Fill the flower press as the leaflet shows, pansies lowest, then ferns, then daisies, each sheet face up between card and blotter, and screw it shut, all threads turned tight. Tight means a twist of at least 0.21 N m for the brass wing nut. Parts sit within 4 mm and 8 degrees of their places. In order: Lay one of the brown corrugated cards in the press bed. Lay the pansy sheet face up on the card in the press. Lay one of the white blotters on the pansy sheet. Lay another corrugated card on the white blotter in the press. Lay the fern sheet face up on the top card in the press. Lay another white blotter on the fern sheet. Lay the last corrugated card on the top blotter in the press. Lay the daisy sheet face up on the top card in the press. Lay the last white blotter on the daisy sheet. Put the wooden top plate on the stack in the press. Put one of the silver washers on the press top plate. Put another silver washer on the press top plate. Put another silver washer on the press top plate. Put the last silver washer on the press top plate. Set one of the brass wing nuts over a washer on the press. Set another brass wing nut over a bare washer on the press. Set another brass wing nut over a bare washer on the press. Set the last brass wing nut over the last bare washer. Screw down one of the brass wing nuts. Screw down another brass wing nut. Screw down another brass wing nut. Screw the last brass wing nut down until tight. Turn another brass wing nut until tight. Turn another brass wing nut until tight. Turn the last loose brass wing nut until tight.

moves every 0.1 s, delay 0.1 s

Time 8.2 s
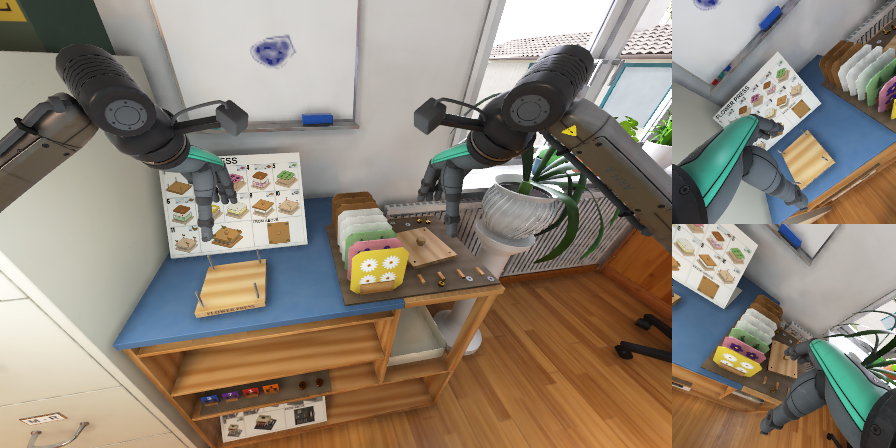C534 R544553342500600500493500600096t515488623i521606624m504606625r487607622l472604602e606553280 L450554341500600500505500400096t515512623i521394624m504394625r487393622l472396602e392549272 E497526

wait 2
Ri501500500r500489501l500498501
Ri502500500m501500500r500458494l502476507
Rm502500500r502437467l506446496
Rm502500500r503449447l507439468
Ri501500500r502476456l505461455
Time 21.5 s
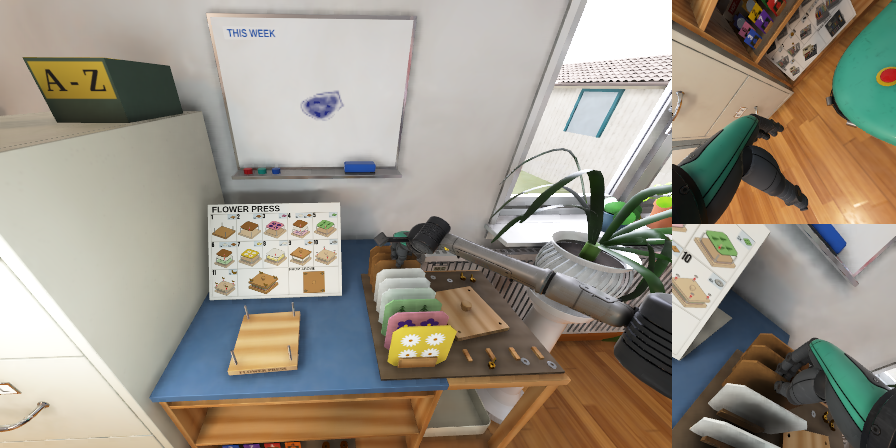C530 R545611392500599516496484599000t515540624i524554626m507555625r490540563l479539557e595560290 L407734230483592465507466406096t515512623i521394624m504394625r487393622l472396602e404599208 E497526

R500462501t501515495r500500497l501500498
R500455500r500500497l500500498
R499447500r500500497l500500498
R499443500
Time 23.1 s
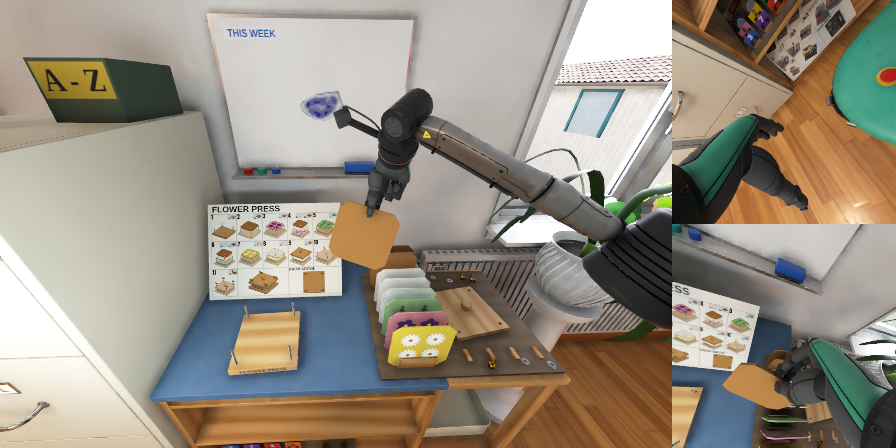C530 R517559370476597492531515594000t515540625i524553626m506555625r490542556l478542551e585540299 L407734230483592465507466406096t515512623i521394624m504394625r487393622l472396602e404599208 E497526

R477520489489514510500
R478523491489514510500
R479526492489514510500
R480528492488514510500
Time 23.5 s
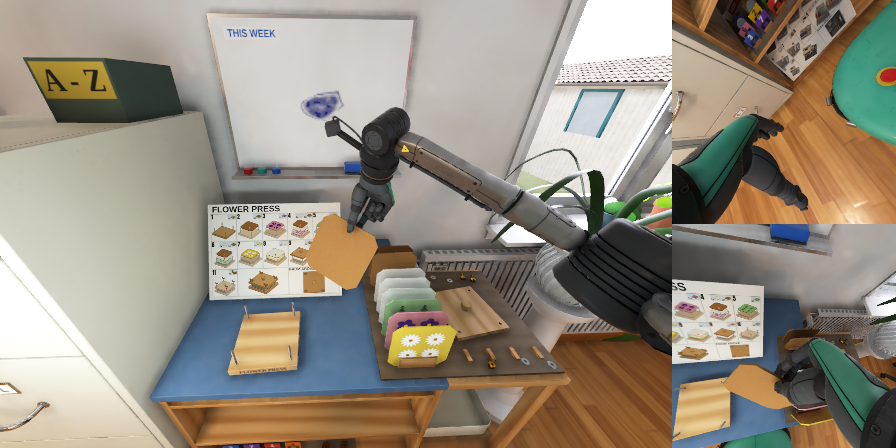C530 R507567365460590484545535582000t515540625i524553626m506555625r490542556l478542551e579544301 L407734230483592465507466406096t515512623i521394624m504394625r487393622l472396602e404599208 E497526

R480528492488514510500
R481528493489514510500
R480528493489514510500
R481529493489514510500
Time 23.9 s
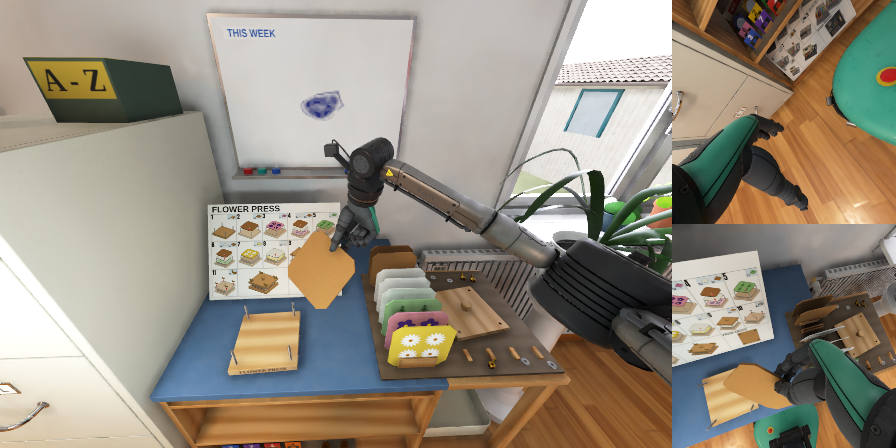C530 R499579362444580479554554565000t515540625i524553626m506555625r490542556l478542551e575550302 L407734230483592465507466406096t515512623i521394624m504394625r487393622l472396602e404599208 E497526

R480529492489514510500t503516494r500501499
R480529492489514510500
R481529491489514510500
R481529491489514510500
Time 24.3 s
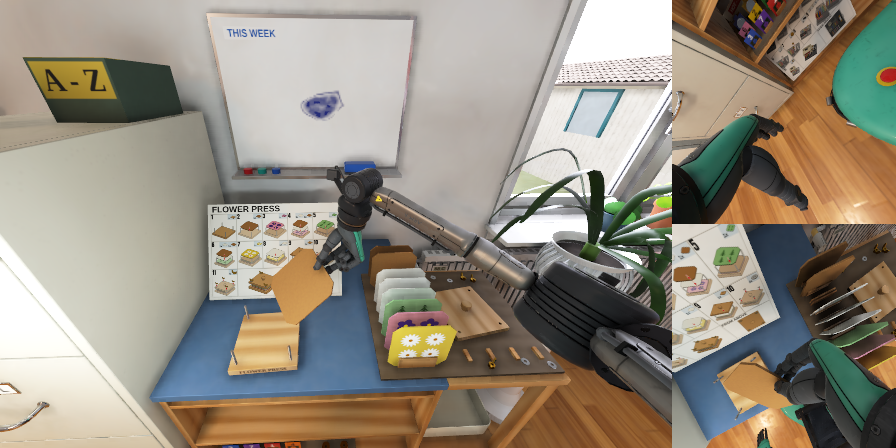C530 R490590359429568480556571544000t515540625i525553626m506555625r490543556l478542551e572558301 L407734230483592465507466406096t515512623i521394624m504394625r487393622l472396602e404599208 E497526

R481529491489514510500
R480529492489514510500
R480529492489514510500
R481529492489514510500e492524490
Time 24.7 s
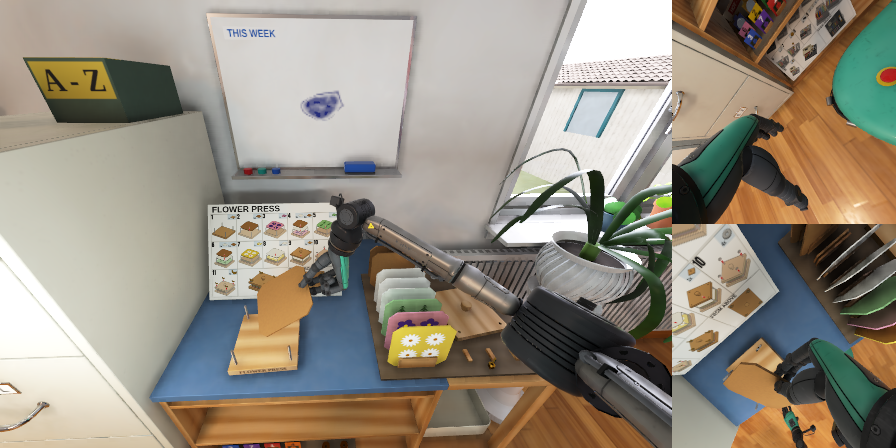C530 R481601356417554486551583521000t515540625i525553626m506555625r490543556l478542551e569567299 L406734230483592465507466406096t515512623i521394624m504394625r487393622l472396602e404599208 E497526

R484530493491511508500e493523490
R489529494494508505500
R495519497497504503500i497491496
hold
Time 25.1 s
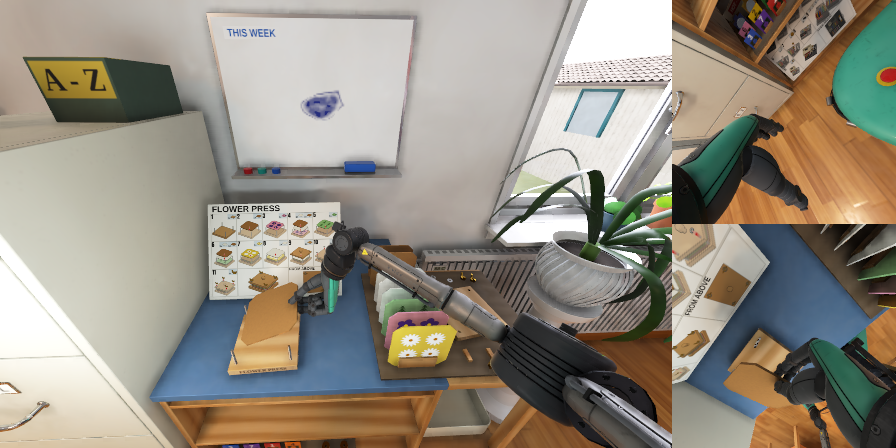C530 R475613353411545492545589504000t515540625i524553626m506555625r490543556l478542551e566575295 L407734230483592465507466406096t515512623i521394624m504394625r487393622l472396602e404598208 E497526

R500500500
hold
hold
R497507499499501499500
R494514499497502499500
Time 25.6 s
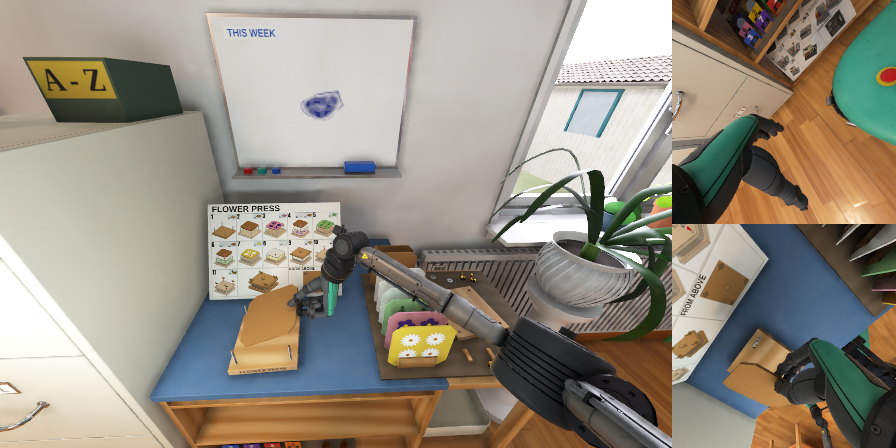C530 R475613353410544492544590503000t515540625i524553625m506555625r490543556l478542551e566576295 L407734230483592465507466406096t515512623i521394624m504394625r487393622l472396602e404598208 E497526

R492518498496502499500
R493518499497501500500
R495516499
R497512499
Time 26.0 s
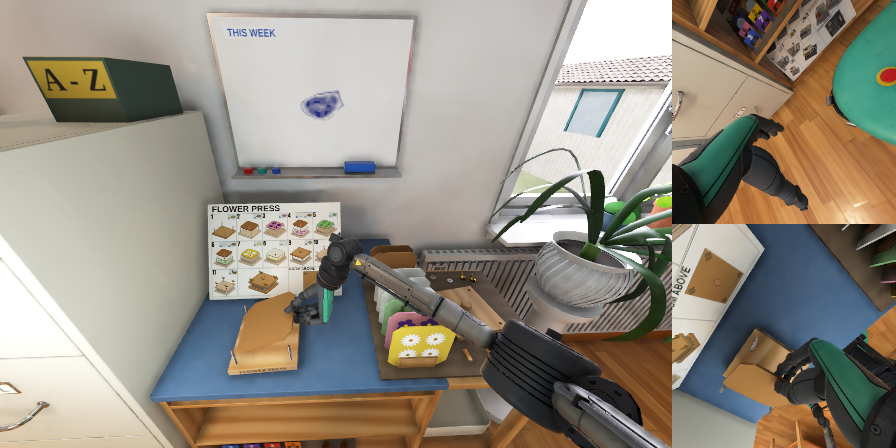C530 R472620353411544492544590499000t515540625i524553625m506555625r490543556l478542551e563578294 L407734229483592465507466406096t515512623i521394624m504394625r487393622l472396602e404598208 E497526

R499506499
hold
hold
hold
hold
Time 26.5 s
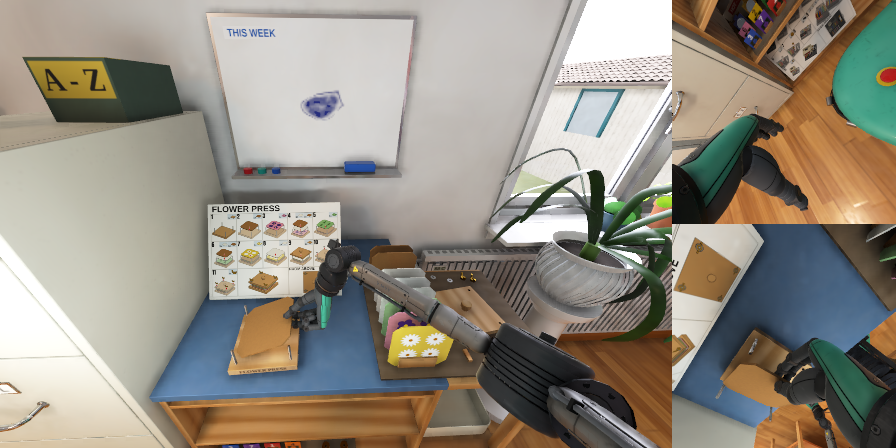C530 R471623352411544492544590498000t515540625i524553625m506555625r490543556l478542551e561579294 L407734230483592465507466406096t515512623i521394624m504394625r487393622l472396602e404598208 E497526

R498508500
R496517500
R497523499
R501522500500501500500
R503520500
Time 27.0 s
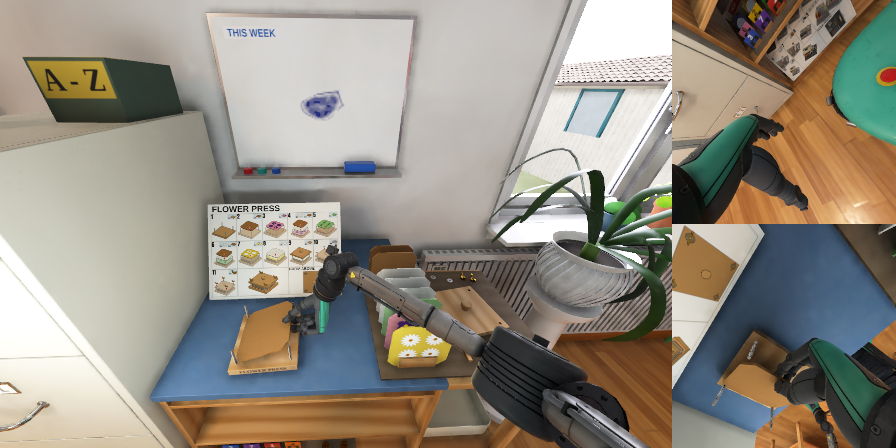C530 R470628353411544492544590498000t515540625i524553625m506555625r490543556l478542551e559580293 L407734230483592465507466406096t515512623i521394624m504394625r487393622l472396602e404598208 E497526

R503516500
R502510500
R501504500
hold
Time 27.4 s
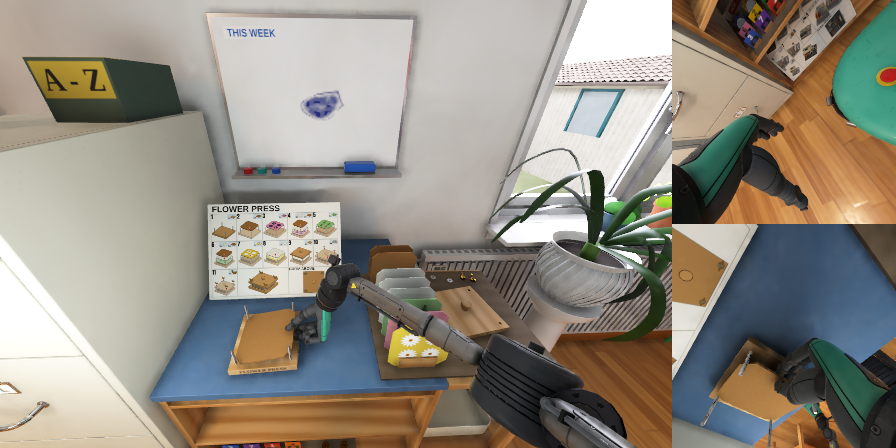C530 R471635353410544493544590498000t515540625i524554626m506555625r490543556l478542551e559582292 L406734230483592465507466406096t515512623i521394624m504394625r487393622l472396602e404598208 E497526

hold
R500500500t502508497i499496498m500496498
R501499500t500501500i500501500m500501500
R503498500t500499500
R506496501t500499500i500501500m500502500
R511496501t500498500i500502500m500502500
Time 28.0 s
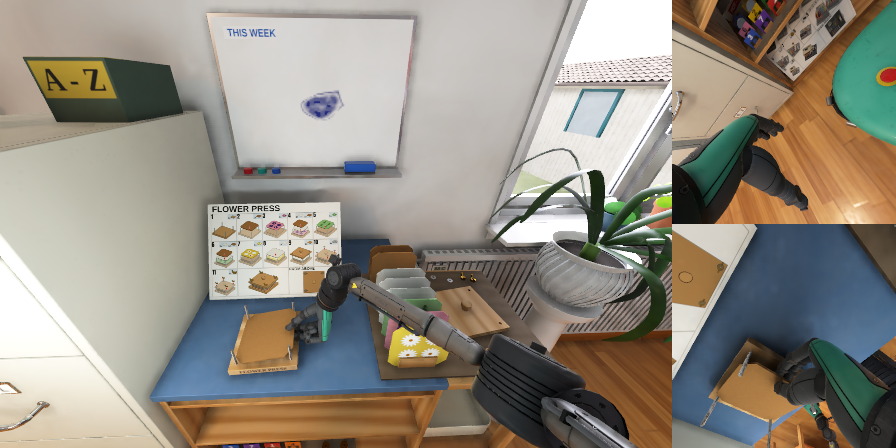C530 R472635353410544493544590498003t514538625i524555626m506556626r490543556l478542551e559582292 L407734230483592465507466406096t515512623i521394624m504394625r487393622l472396602e404598208 E497526

R517495502t500498500i500503500m500503500
R523490502t500493500i500508500m500507500r500499504l500499503
R527481502501499499500i500506500m500505500
R531472502503495497500r500498507l501498506
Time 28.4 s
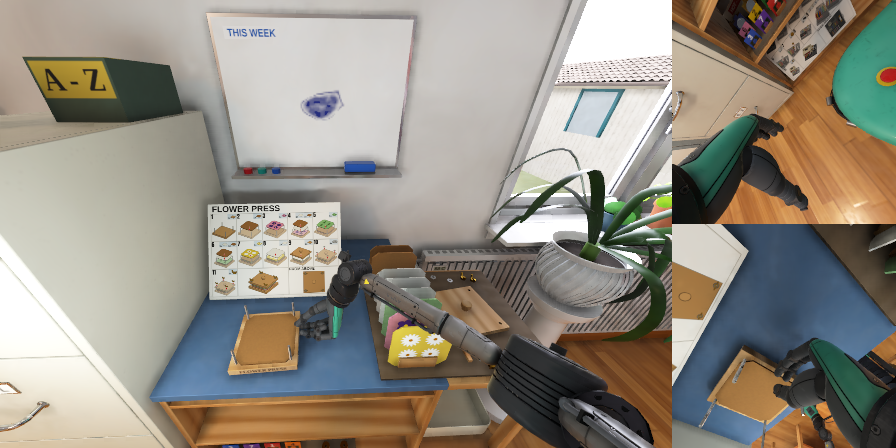C530 R479631353410544493544590498012t514534625i524560626m506561626r490542558l478541552e565581292 L407734230483592465507466406096t515512623i521394624m504394625r487393622l472396602e404598208 E497526

R532467501506491494500r500499504l500499503
R529468500509488492500l500500503
R524472498510486491500r500500502l500500502
R521475497511485491500r500499503e515488501
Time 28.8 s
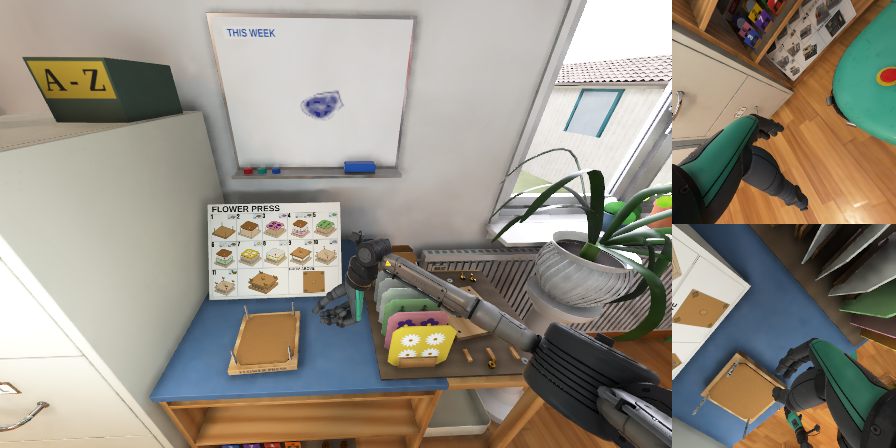C530 R492620353416553487551585513017t514531625i524563626m506563626r490541562l478540557e575576292 L406734230483592465507466406096t515512623i521394624m504394625r487393622l472396602e404598208 E497526

R521476497511485490500r500500502
R521476498511485490500r500500502l500500501
R521476497511485490500
R520476497511485491500
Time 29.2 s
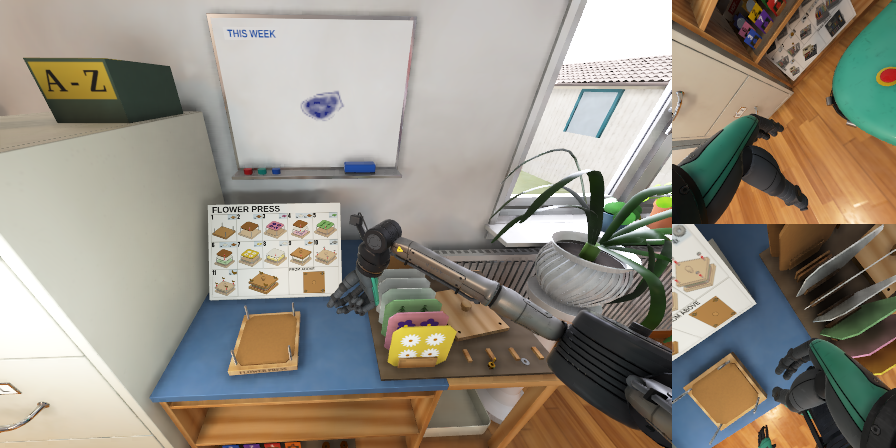C530 R501611352428566480557573537017t514531625i524563626m506563626r490540565l478540558e582571293 L407734230483592465507466406096t515512623i521394624m504394625r487393622l472396602e404599208 E497526

R520476497511486491500
R521477497511486490500l501499501
R521477496511486490500
R520478496511485490500
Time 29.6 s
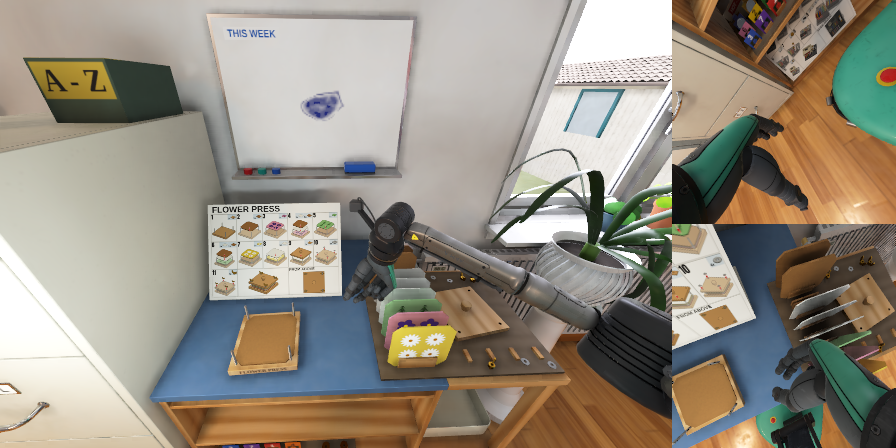C530 R510602351442579479556558559017t514531625i524563626m506563626r490540566l478539559e589565292 L407734230483592465507466406096t515512623i521394624m504394625r487393622l472396602e404599208 E497526

R520478496511485491500
R521480497511486491500
R521482496511486490500
R520485496511486490500
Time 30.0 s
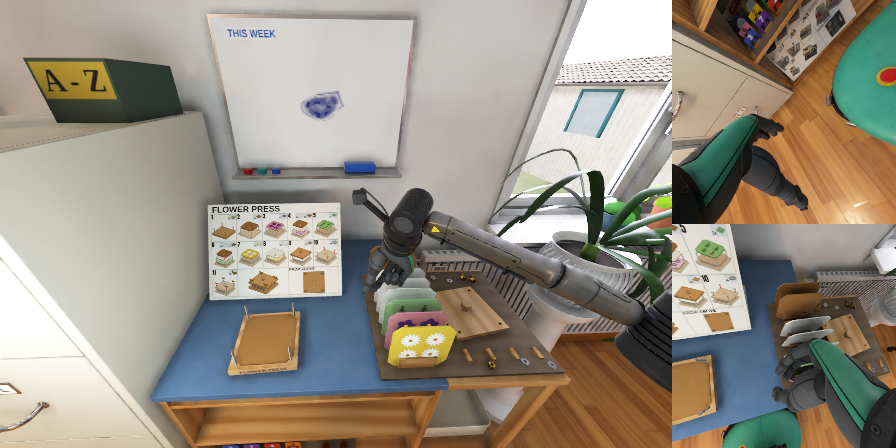C530 R519594349457589482549539578017t514531625i524563626m506563626r490540566l479539560e596559290 L407734230483592465507466406096t515512623i521394624m504394625r487393622l472396602e404599208 E497526

R520487495510485490500
R521490495510485490500
R521492496511486490500
R521496495511486491500
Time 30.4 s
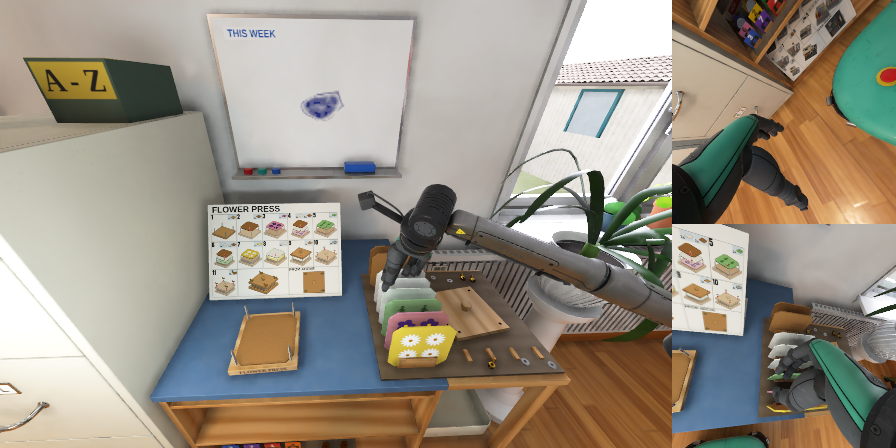C530 R528589347474596489536520591017t514531625i524563626m506563626r490540566l479539560e603555285 L407734230483592465507466406096t515512623i521394624m504394625r487393622l472396602e404599208 E497526

R521501495511486491500
R521507495511485490500
R521512495511485490500
R521515495511486490500
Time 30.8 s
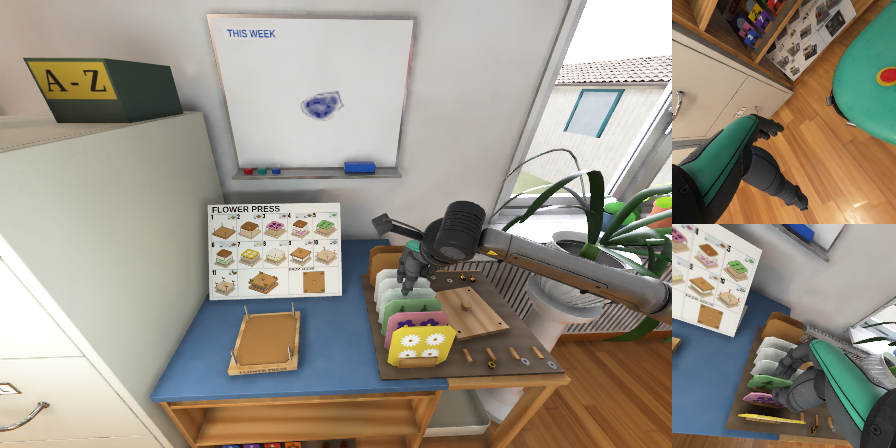C530 R537591346488599501517501598017t514531625i524563626m506563626r490540566l479539560e611553278 L406734230483592465507466406096t515512623i521394624m504394625r487393622l472396602e404599208 E497526

R521518495511487491500
R518520496509488493500
R514521496507491494500
R507514498504495497500
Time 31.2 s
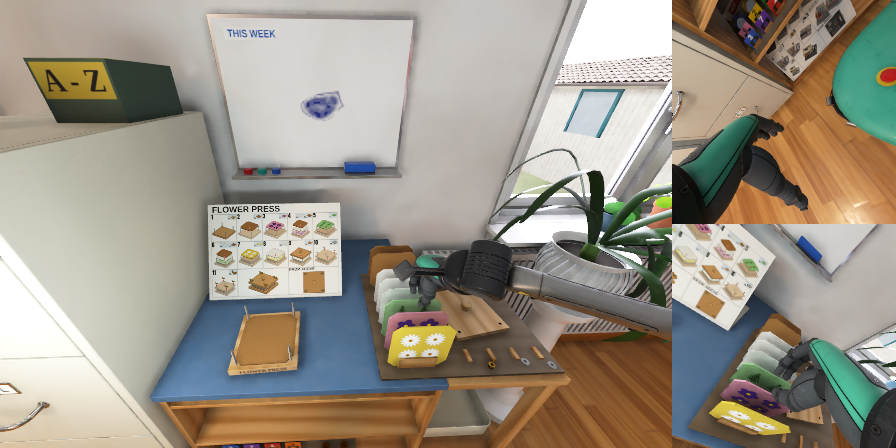C530 R545598345498599514499486599017t514531625i524563626m506563626r490540566l479539560e618553267 L406734230483592465507466406096t515512623i521394624m504394625r487393622l472396602e404599208 E497526

R502506499
hold
hold
hold
R501507500
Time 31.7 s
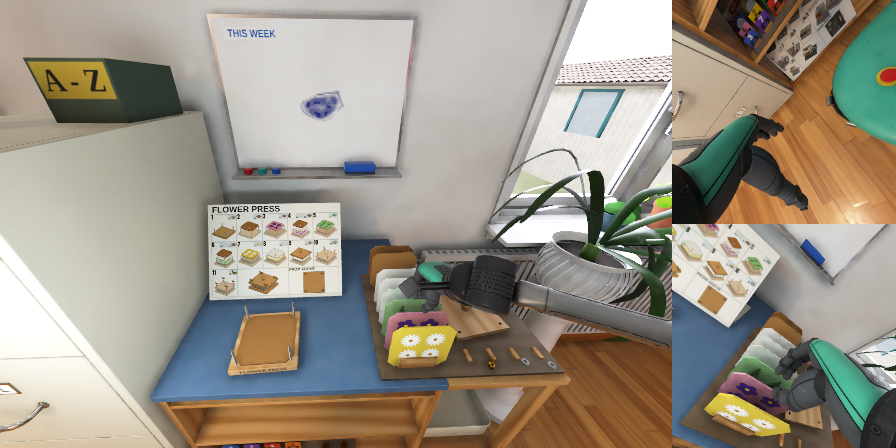C530 R547601345499599516496484599017t514531625i524563626m506563626r490540566l479539560e620553264 L407734230483592465507466406096t515512623i521394624m504394625r487393622l472396602e404599208 E497526

R501514500
R500520499
R500520499
R501518499
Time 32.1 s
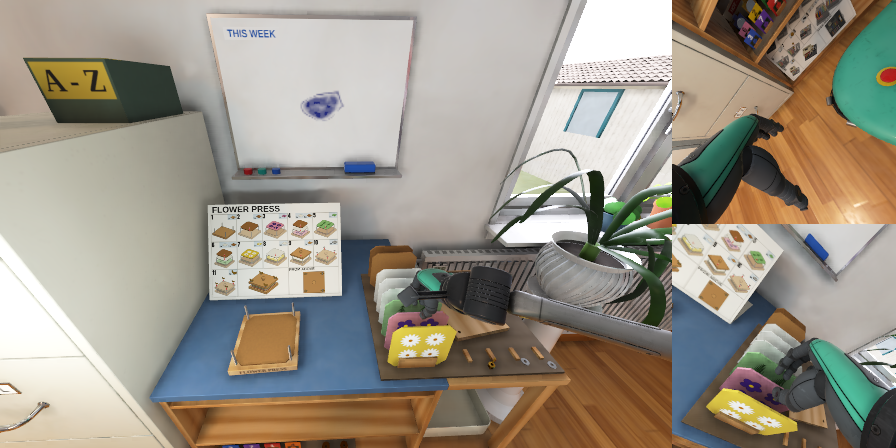C530 R547607344499599516496484599017t514531625i524563626m506563626r490540566l479539560e619554264 L406734230483592465507466406096t515512623i521394624m504394625r487393622l472396602e404599208 E497526

R501514499
hold
R500503500
hold
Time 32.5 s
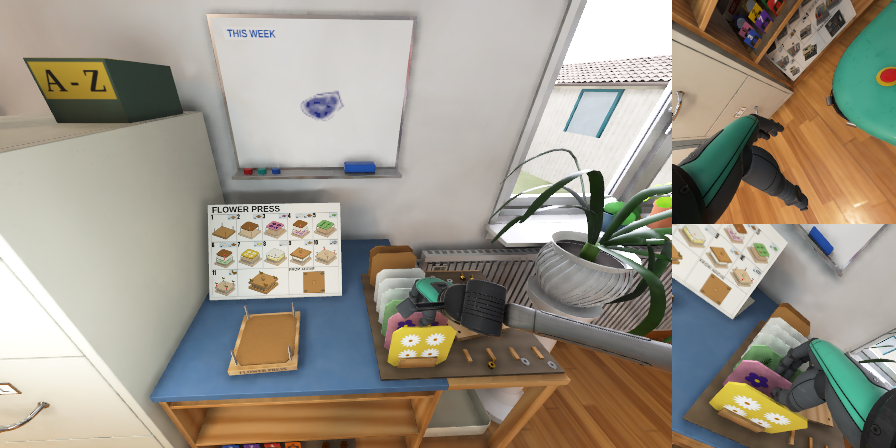C530 R547611344499599516496484599017t514531625i524563626m506563626r490540566l479539560e619556264 L407734230483592465507466406096t515512623i521394624m504394625r487393622l472396602e404599208 E497526

R500500500
Rt501505500i500496500m500496500
Rt501507500i500494500m500494500
Ri500494500
Rt500506499i500493499m500494499
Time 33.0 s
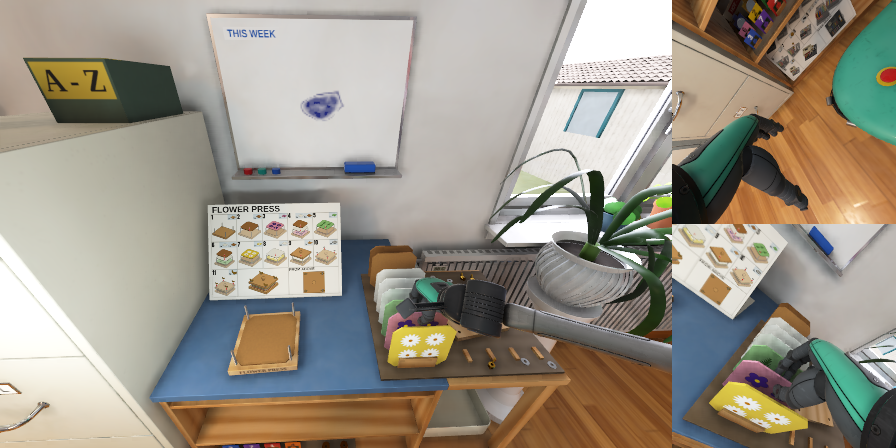C530 R547611344499599516496484599008t515535625i524558626m506559626r490540566l479539560e619556264 L407734230483592465507466406096t515512623i521394624m504394625r487393622l472396602e404599208 E497526

Rt500506500i500493500m500494500
Rt500505500m500495500
Rt500503499i499498499m500499499
Rt501508496i498496497m500498497r500500498l500500499
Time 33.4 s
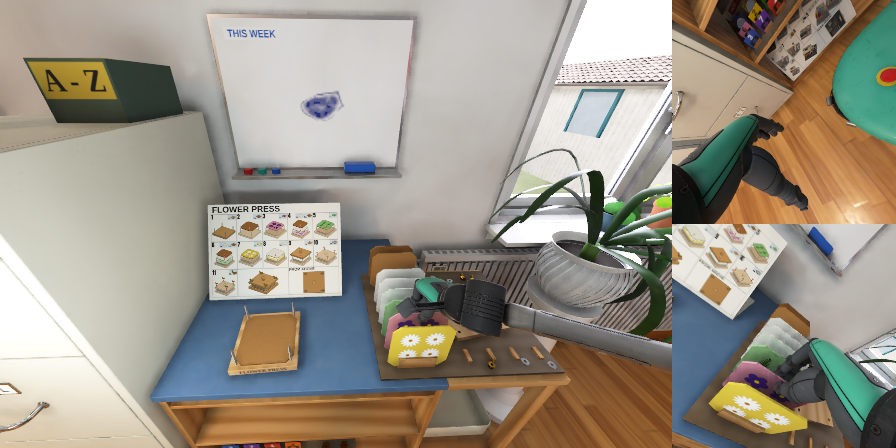C530 R547611344499599516496484599000t515539626i525553627m506554626r490540566l479539560e619556264 L407734230483592465507466406096t515512623i521394624m504394625r487393622l472396602e404599208 E497526

Rt501514494i498495496m500495496r500500497l500500497
Rt502514494i498494497l501500497
Ri498493497m499494497r500500497
Rr500500497l501501497
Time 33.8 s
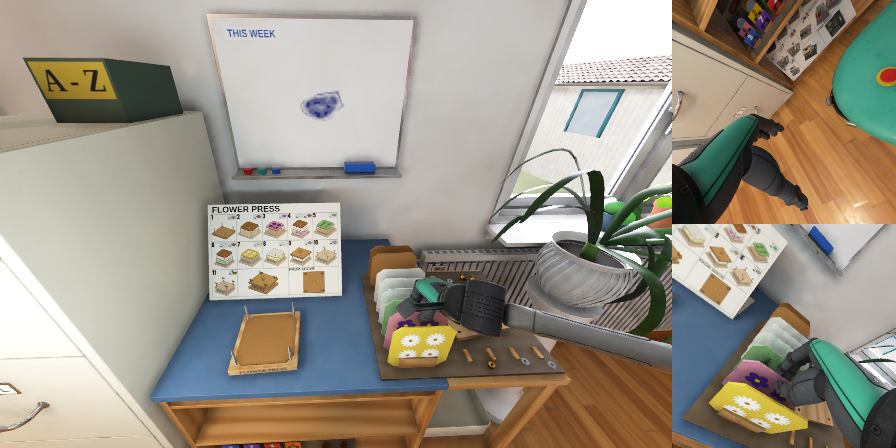C530 R547611344499599516496484599000t515541624i524554625m507554625r490540563l479539557e619556264 L407734230483592465507466406096t515512623i521394624m504394625r487393622l472396602e404599208 E497526

Rt501512496
Rr500500497l500500498
R500497500r500500497l500500498
R500487500
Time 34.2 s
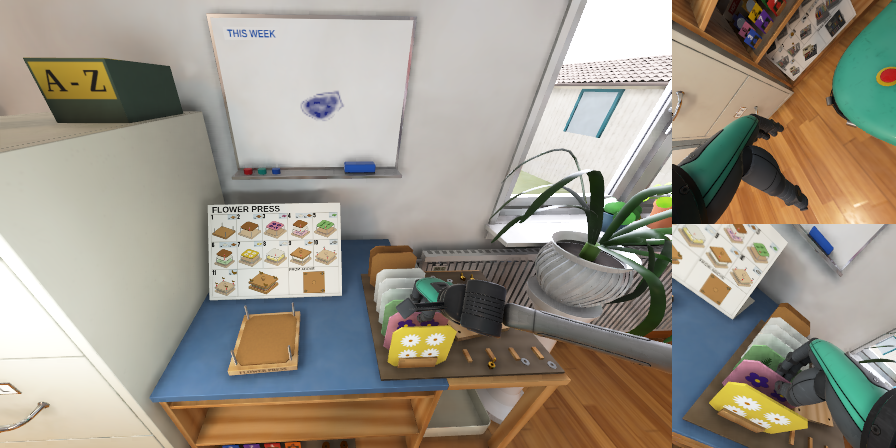C530 R547611344499599516496484599000t515541624i523554625m506554625r491540560l479540554e619556264 L407734230483592465507466406096t515512623i521394624m504394625r487393622l472396602e404599208 E497526

R500475500
R500464500r499501498l500501498
R499457501
R499450501
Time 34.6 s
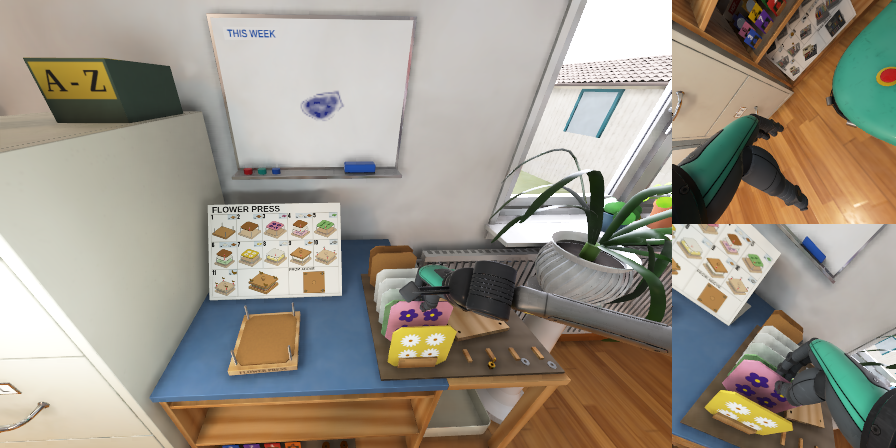C530 R547601344499599516496484599000t515541624i523554625m506554625r490541557l479540552e620553264 L407734230483592465507466406096t515512623i521394624m504394625r487393622l472396602e404599208 E497526

R499445500r500502499l500501499
R498442501499500500500
R493443501498502502500
R479451504495505504500
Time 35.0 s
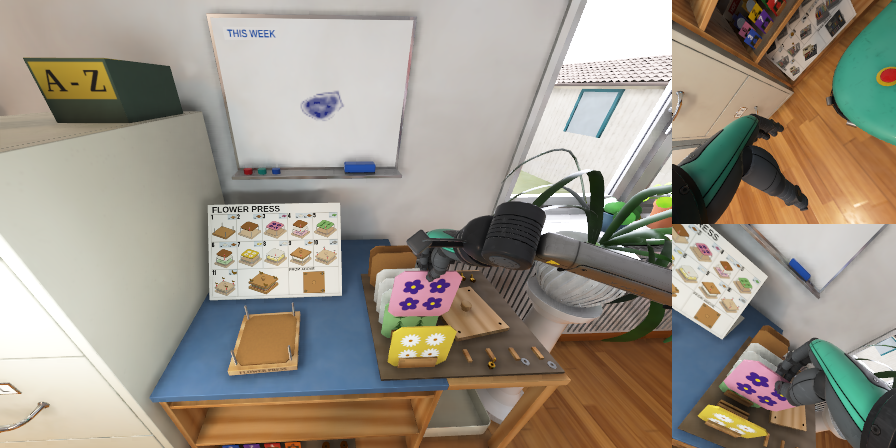C530 R546579344499599516496484599000t515541624i523554625m506554625r490542556l478542551e620548266 L406734230483592465507466406096t515512623i521394624m504394625r487393622l472396602e404599208 E497526

R466462506492509506500
R459477507490512508500e465495546
R460489507490513509500
R464500506489513509500
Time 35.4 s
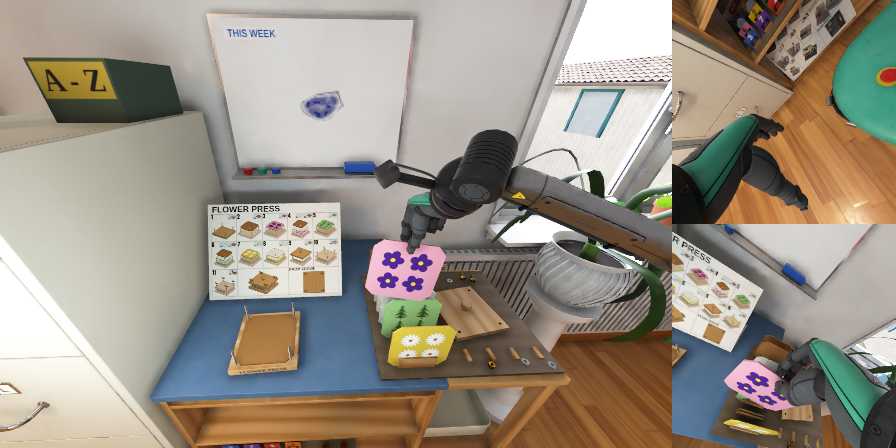C530 R533565346491599505511496599000t515541624i523554625m506554625r490542556l478542551e610546280 L407734230483592465507466406096t515512623i521394624m504394625r487393622l472396602e404598208 E497526

R468506505489514510500
R472510505489514510500
R474513505490514510500
R475516504490513510500
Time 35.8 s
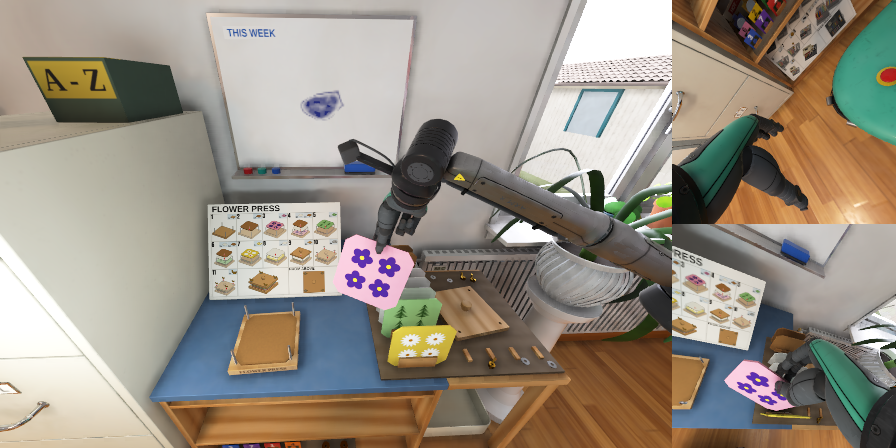C530 R520567348478597493529514595000t515541624i523554625m506554624r490542556l478542551e598546291 L406734230483592465507466406096t515512623i521394624m504394625r487393622l472396602e404598208 E497526

R476518504489513510500
R478519504489514509500
R479520504489514509500
R479521503490514510500
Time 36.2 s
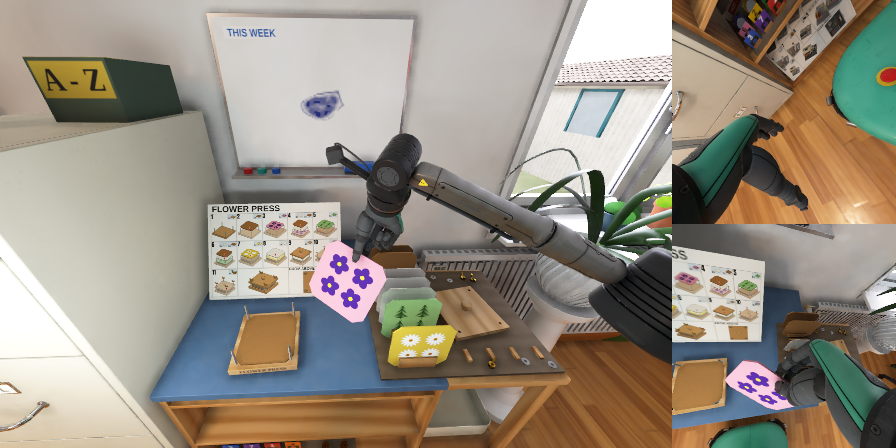C530 R510574349463591484543532584000t515541624i523554625m506554624r490542556l478542551e589550296 L407734229483592465507466406096t515512623i521394624m504394625r487393622l472396602e404598208 E497526

R480522503490513510500
R480522503489513510500
R480522503489514510500
R480523502489514510500
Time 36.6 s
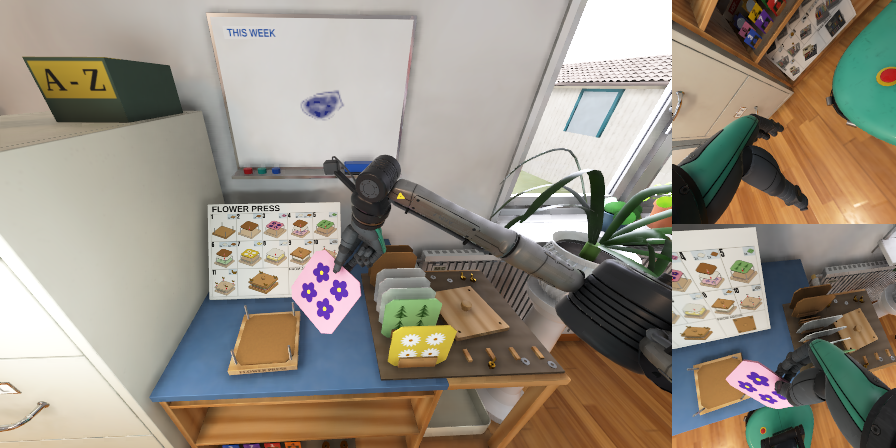C530 R500583350447582479552551569000t515541624i523554625m506554624r490542556l478542551e583555298 L407734230483592465507466406096t515512623i521394624m504394625r487393622l472396602e404598208 E497526

R480523502490514509500
R480522503490513509500
R480522503489513510500
R480523502489514510500
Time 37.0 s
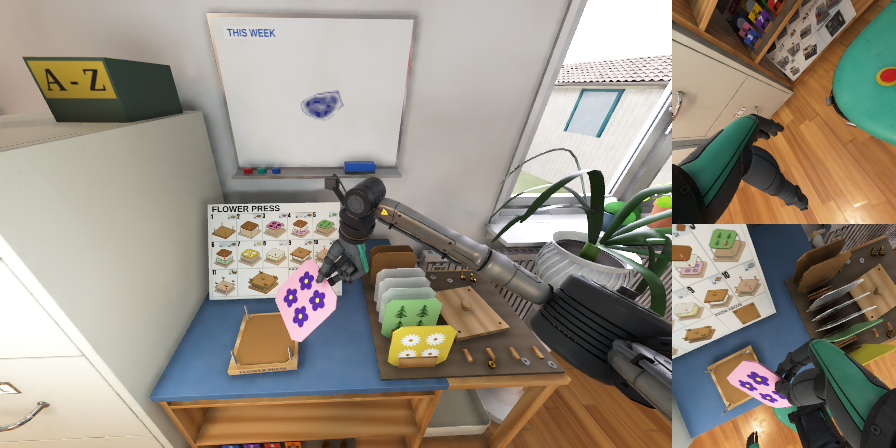C530 R492592351433571479555567549000t515540624i523554625m506554624r490542556l478542551e577561299 L407734230483592465507466406096t515512623i521394624m504394625r487393622l472396602e404598208 E497526

R479523502489514510500
R479523501489514509500
R480523502490514509500
R480523502490514510500
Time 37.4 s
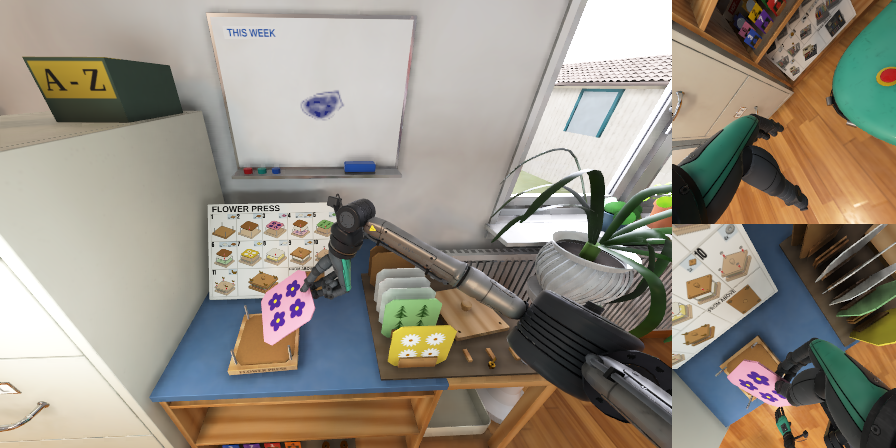C530 R482601352420558483553581526000t515540624i523554625m506554624r490542556l478542551e571568298 L407734230483592465507466406096t515512623i521394624m504394625r487393622l472396602e404598208 E497526

R480523501490513510500
R484525501492511508500
R489525500494508505500
R495517500m500495498
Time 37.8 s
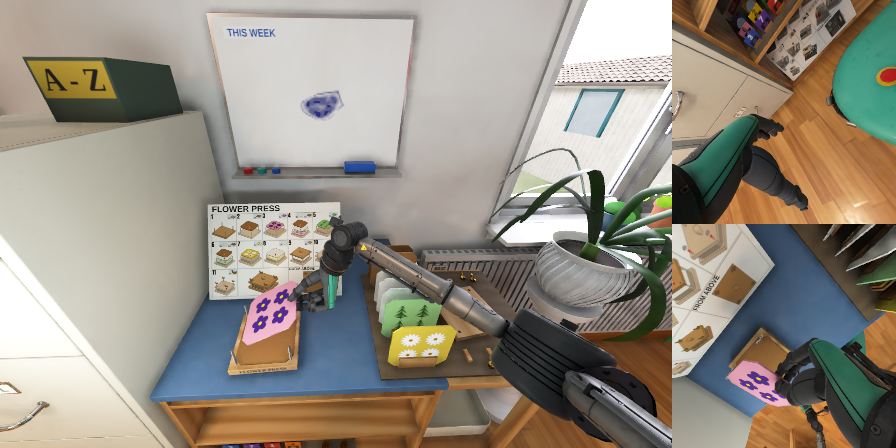C530 R475610353412546490545589507000t515540624i523554625m506554624r490542556l478542551e566574296 L407734230483592465507466406096t515512623i521394624m504394625r487393622l472396602e404598208 E497526

R498507500499501501500
hold
hold
hold
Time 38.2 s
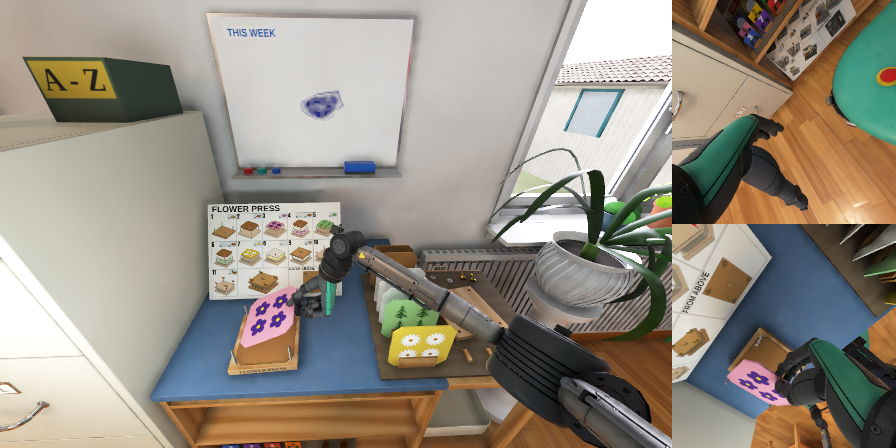C530 R474613353411544491544590504000t515540624i523554625m506554625r490542556l478542551e565576295 L407734230483592465507466406096t515512623i521394624m504394625r487393622l472396602e404598208 E497526

hold
R500499500
hold
R500499500
R500499500
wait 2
R495508499499499500500
R491516499498498501500
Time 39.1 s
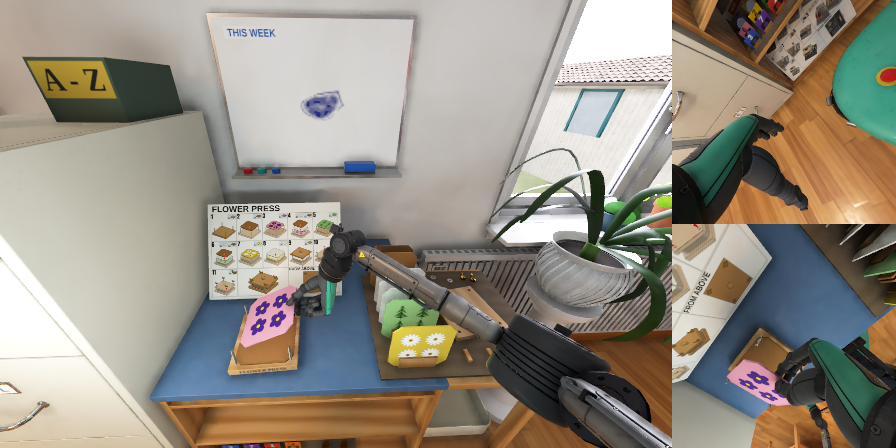C530 R474613353411544491544590504000t515540624i523554625m506554625r490542556l478542551e565576295 L407734230483592465507466406096t515512623i521394624m504394625r487393622l472396602e404598208 E497526

R488520499
R489519499
R492519499
R496519499
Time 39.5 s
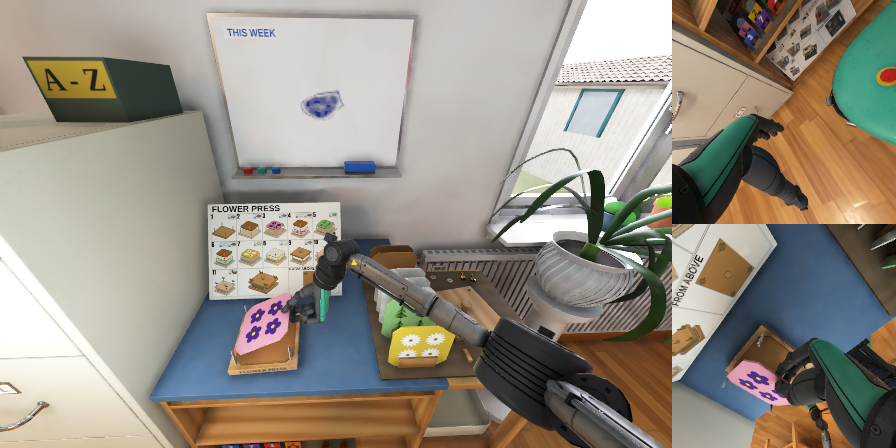C530 R469620353411543489543590504000t515540624i523554625m506554625r490542556l478542551e560577295 L407734229483592465507466406096t515512623i521394624m504394625r487393622l472396602e404598208 E497526

R500519499
R503519499
R505518500e497507495
R505517500e497507495
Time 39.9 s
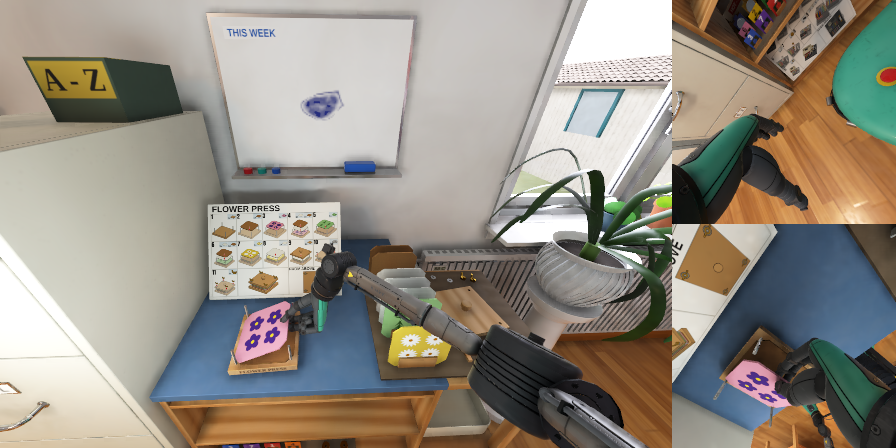C530 R469628353410543489543590504000t515540624i523554625m506554625r490542556l478542551e558579294 L407734230483592465507466406096t515512623i521394624m504394625r487393622l472396602e404598208 E497526

R504515500
R504513500500500499500
R502508500
hold
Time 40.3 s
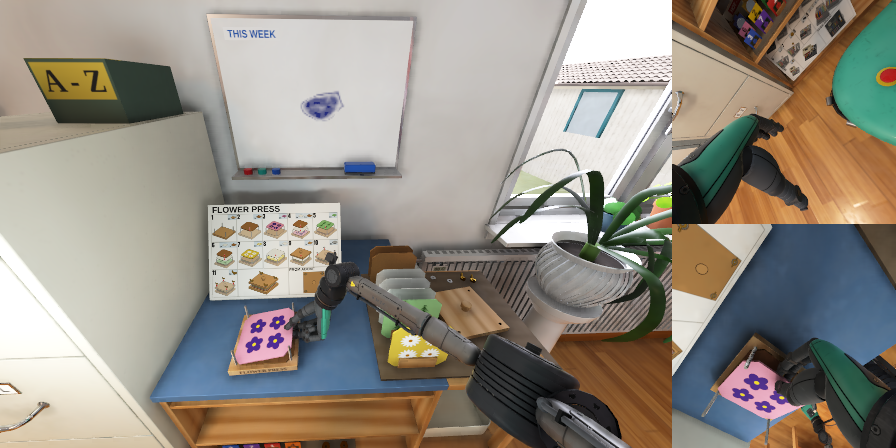C530 R470634353411543489543590504000t515541624i523554625m506554625r490542556l478542551e557582292 L407734230483592465507466406096t515512623i521394624m504394625r487393622l472396602e405599208 E497526

hold
R500501500t501510496i499495498m500497498
R501500500t500503499i500498499m500499499
R503498500t500499500i500501500m500501500
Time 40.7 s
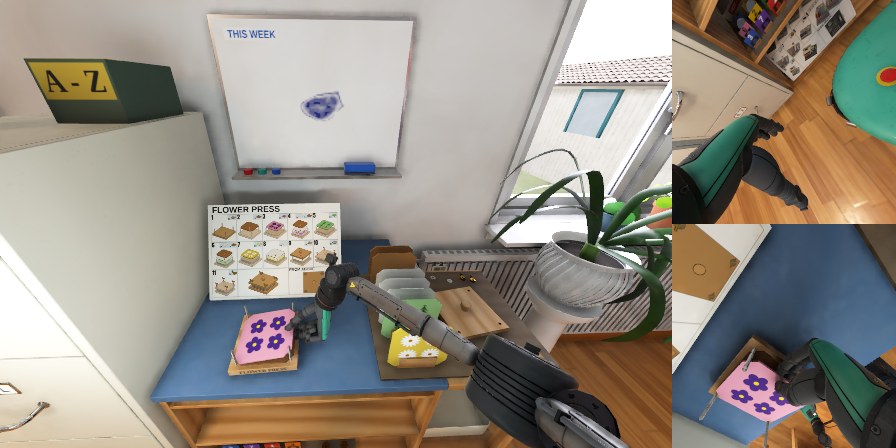C530 R471635353411544489544590504000t515540624i523554625m506554625r490542556l478542551e557582292 L406734230483592465507466406096t515512623i521394624m504394625r487393622l472396602e404599208 E497526

R505497501t500499500i500501500m500501500
R510496501t500498500i500502500m500501500
R515495502t500498500i500502500m500502500
R521492502t500494500i500506500m500505500r500499501l500499501
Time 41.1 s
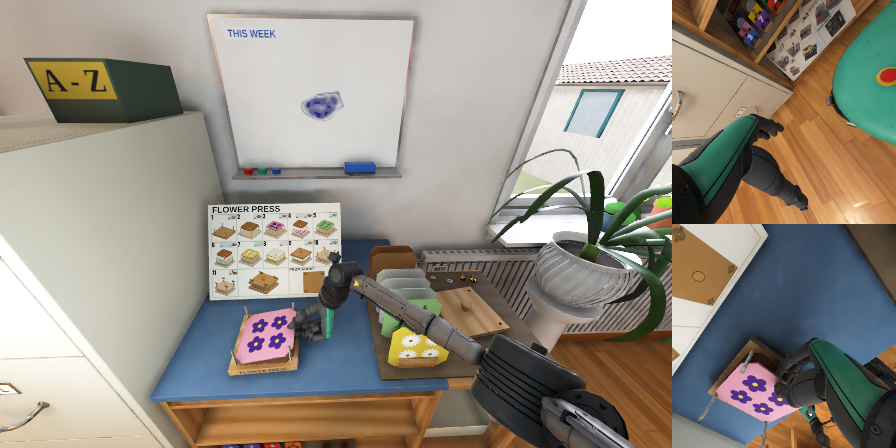C530 R474634353411544489544590504003t515538624i524556625m506556625r490542556l478542551e559582292 L407734230483592465507466406096t515512623i521394624m504394625r487393622l472396602e405599208 E497526

R525485503501499500500t500494500i500506500m500506500r500497503
R531475504503497498500t500495500m500505500r500498506l500499504
R533466505505493496500l501499504
R530467505508489493500l501499506
